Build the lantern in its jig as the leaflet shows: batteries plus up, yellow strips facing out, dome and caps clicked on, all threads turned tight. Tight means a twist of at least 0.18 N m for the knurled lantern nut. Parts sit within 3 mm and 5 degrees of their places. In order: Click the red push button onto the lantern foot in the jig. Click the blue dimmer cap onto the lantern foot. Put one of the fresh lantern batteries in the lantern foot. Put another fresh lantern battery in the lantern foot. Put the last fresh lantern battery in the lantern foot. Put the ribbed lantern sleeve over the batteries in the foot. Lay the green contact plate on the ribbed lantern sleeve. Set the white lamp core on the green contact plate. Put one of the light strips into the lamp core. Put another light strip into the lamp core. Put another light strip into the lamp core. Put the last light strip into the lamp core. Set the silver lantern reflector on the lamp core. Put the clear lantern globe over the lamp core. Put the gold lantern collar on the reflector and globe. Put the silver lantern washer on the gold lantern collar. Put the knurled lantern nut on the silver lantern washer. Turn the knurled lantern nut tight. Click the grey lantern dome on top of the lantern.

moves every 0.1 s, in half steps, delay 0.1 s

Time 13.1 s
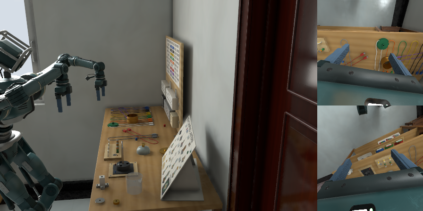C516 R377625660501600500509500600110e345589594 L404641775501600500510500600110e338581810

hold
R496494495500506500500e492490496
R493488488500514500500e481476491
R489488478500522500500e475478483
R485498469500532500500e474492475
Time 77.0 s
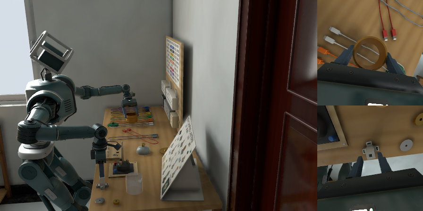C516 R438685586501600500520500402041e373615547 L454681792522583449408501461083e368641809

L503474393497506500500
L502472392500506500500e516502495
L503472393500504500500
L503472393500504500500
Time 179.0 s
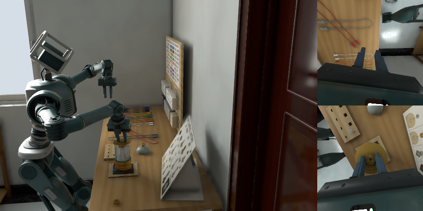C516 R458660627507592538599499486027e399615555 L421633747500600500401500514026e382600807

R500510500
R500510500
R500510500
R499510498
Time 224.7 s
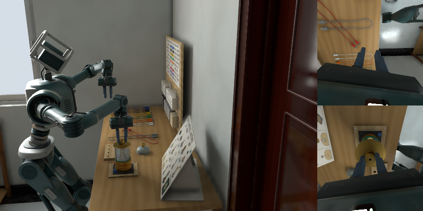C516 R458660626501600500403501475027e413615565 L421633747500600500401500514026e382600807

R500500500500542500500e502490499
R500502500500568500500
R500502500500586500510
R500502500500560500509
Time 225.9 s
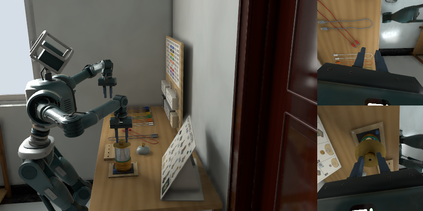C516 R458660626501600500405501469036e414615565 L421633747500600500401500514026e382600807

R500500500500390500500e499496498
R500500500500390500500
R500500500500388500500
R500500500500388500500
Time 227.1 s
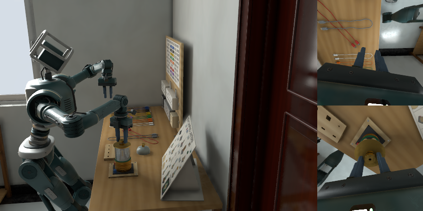C516 R458660626500600500595500469036e414616565 L421633747500600500401500514026e382600807

R500500500500390500500
R500500500500390500500
R500500500501390502500
R500500500501390502500
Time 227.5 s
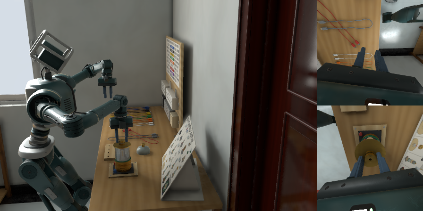C516 R458660626500600500581500558036e414616565 L421633747500600500401500514026e382600807

R500500500500388500500
R500500500500388500500e499496498 Le500502500
R500500500500390500500
R500500500500390500500
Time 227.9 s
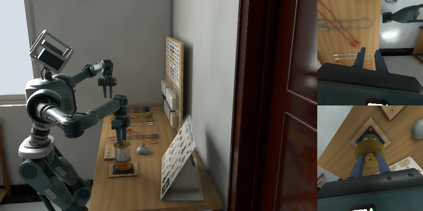C516 R458660626501600500521500598036e414615565 L421633747500600500401500514026e382600807

R500500500501390502500
R500500500501390502500
R500500500500396500500
R500500500500436500500
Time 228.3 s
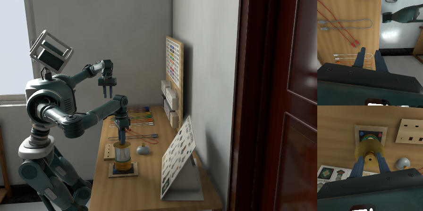C516 R458660626500600501443500582036e414616565 L421633747500600500401500514026e382600807

R500500500500478500500
hold
R500500500500500500464
hold
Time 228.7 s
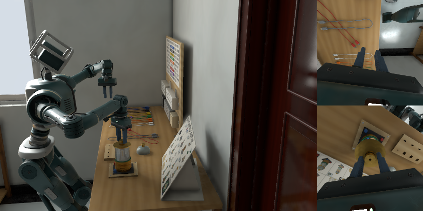C516 R458660626500600500428500570036e414616565 L421633747500600500401500514026e382600807

hold
hold
hold
hold
R500500500500544500500e499494498
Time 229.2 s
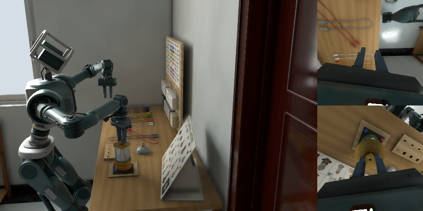C516 R458660626500600500428500570027e414616565 L421633747500600500401500514026e382600807

R500500500499588498500
R500500500499604498500
R500502500500604500500
R500502500498604501500
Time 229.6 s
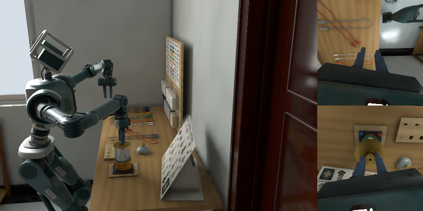C516 R458660626501600501491499600027e413616565 L421633747500600500401500514026e382600807

R500502500498606501500e500494500 Le500502500
R500502500500606500500
R500502500498604501500
R499502498498604501500
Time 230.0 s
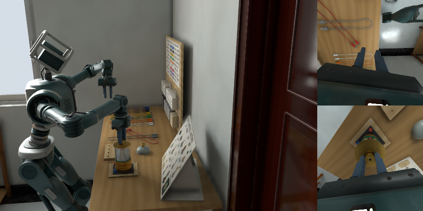C516 R458660627500600501557499582027e414615565 L421633747500600500401500514026e382600807

R499502498498606501500
R499502498498606501500
R499502498498604501500
R499502498498604501500e499496498
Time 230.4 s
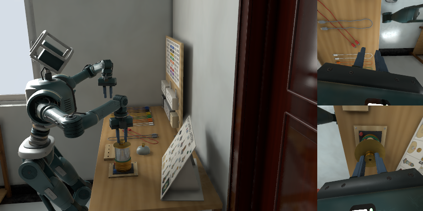C516 R458660627501600501599499517027e413616565 L421633747500600500401500514026e382600807

R499502498498606501500
R499502498498606501500
R499502498498606501500
R499502498498606501500
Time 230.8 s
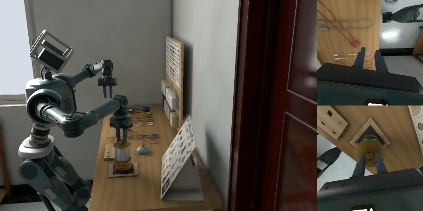C516 R458660627501600501581500442027e413616565 L421633747500600500401500514026e382600807

R499502498498604501500e503494500
R499502498498604501500
R499502498498606501500
R499502498500606500500
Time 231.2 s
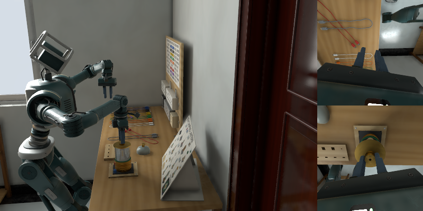C516 R458660626501600500516500401027e413615565 L421633747500600500401500514026e382601807

R499502498498606501500
R500502500498606501500
R499502498498606501500
R499502498498606501500
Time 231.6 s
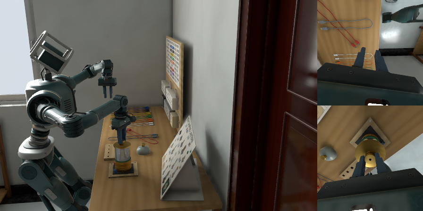C516 R458660626501600501434501425027e413616565 L421633747500600500401500514026e382601807

R499502498498606501500e499496498
R500502500498608501500
R500502500498600501500
R500502500500562500500
